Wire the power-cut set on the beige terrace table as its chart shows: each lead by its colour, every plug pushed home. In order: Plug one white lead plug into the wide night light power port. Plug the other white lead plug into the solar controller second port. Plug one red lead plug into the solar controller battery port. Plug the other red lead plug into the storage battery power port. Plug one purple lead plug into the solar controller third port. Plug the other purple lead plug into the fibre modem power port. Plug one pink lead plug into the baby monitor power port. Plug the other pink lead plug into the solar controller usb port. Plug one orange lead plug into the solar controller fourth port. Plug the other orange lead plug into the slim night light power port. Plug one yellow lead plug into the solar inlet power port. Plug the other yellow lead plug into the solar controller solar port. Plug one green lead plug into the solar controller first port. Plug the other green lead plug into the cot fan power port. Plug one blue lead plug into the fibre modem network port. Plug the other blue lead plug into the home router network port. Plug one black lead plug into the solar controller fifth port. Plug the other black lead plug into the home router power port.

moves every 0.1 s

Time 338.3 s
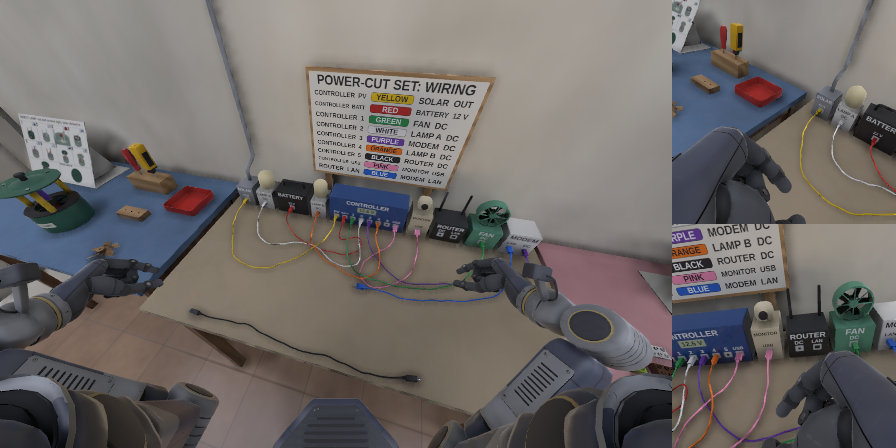C546 R571617321442574535551500586011t515528624i515565626m506543574r490540566l479539559e551635242 L404602312557570544562500421011t515472625i515435626m506457574r490460566l478461560e431632258 E500546

R459526516499491497500
R459526516499491497500
R459526516499491497500
R459527516498491497500
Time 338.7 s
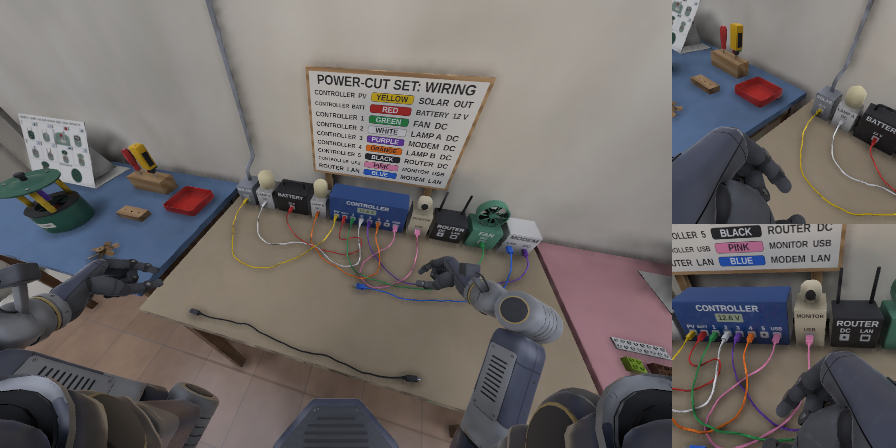C546 R553629328441577525539500592011t515528624i515565626m506543574r490540566l479539559e547634233 L404602312557570544562500421011t515472625i515435626m506457574r490460566l478461560e431632258 E500546

R460527516498491496500
R462528515499491496500
R465529514500491497500
R472527511500492497500
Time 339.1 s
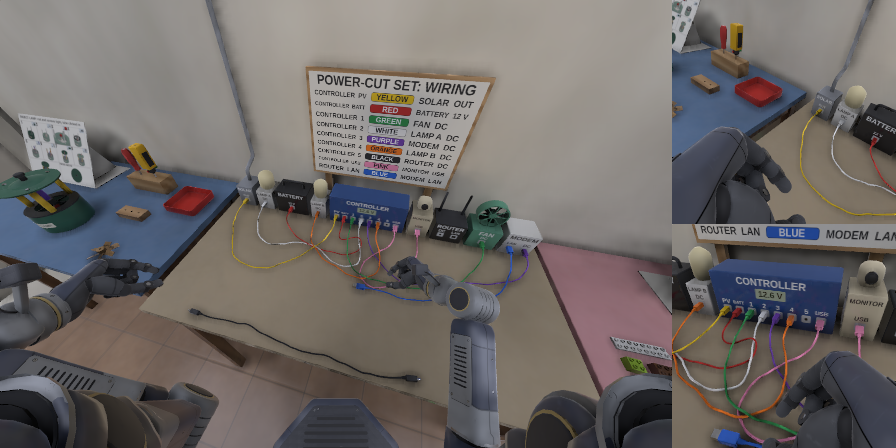C546 R537642334442580515525500597011t515528624i515565626m506543574r490540566l479539559e548634231 L404602312557570544562500421011t515472625i515435626m506457574r490460566l478461560e431631258 E500546

R480523508500494497500
R488519505500496498500
R494516502500498499500
R498509500
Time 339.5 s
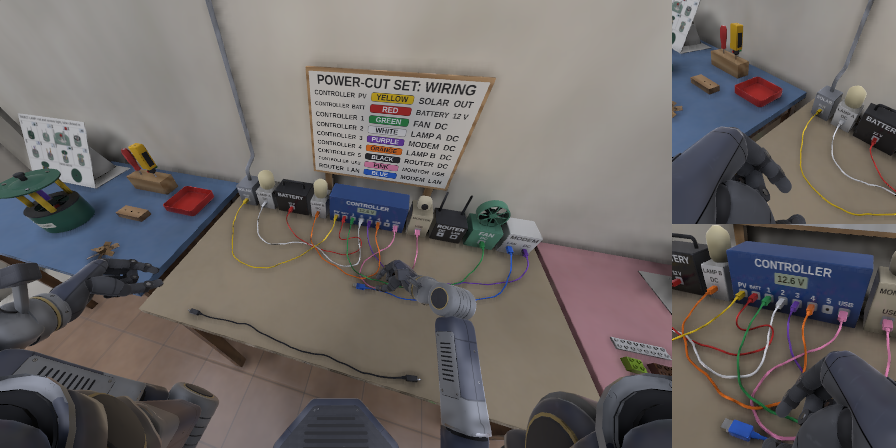C546 R532650336444582512520500598011t515528624i515565626m506543574r490540566l479539559e549634231 L404602312557570544562500421011t515472625i515435626m506457574r490460566l478461560e431631257 E500546

R500503499
hold
hold
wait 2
R492505502500501500500
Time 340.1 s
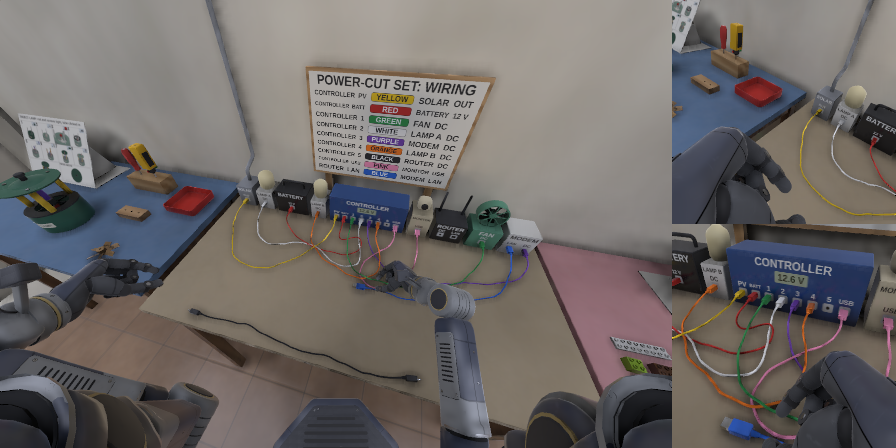C546 R532650336444582512520500598011t515528624i515565626m506543574r490540566l479539559e549634230 L404602312557570544562500421011t515472625i515435626m506457574r490460566l478461560e431631258 E500546

R483512505500502500500
R478517506500503500500
R479518506500504500500
R484517504
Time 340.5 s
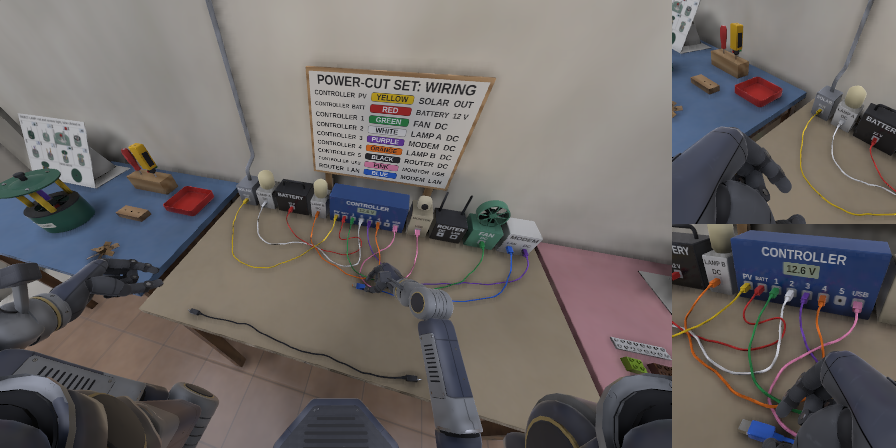C546 R524657339445582514525500597011t515528624i515565626m506543574r490540566l479539559e550634230 L404602312557570544562500421011t515472625i515435626m506457574r490460566l478461560e431631257 E500546

R490516502
R495514500
R498510500
R500505500
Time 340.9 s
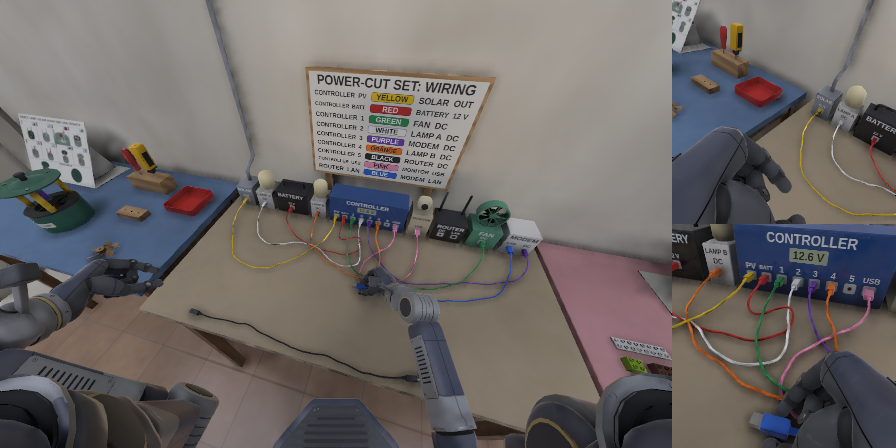C546 R521663339445582514525500597011t515528624i515565626m506543574r490540566l479539559e550634229 L404602312557570544562500421011t515472625i515435626m506457574r490460566l478461560e431631258 E500546

hold
hold
R501500500500501500500t499506500i500494500
R502500501
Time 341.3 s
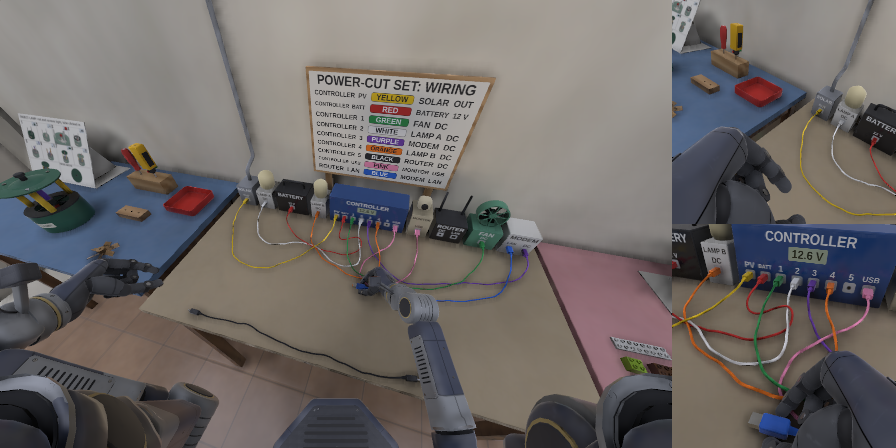C546 R521663340445582515526500597008t516530625i515563626m506543574r490540566l479539559e550634229 L404602312557570544562500421011t515472625i515435626m506457574r490460566l478461560e431632258 E500546

R501500501i500494500
Ri501495500
Rt500508497i501491497m500500499r500500499
Rt501516495i503485494m500500497r500500497l500500498
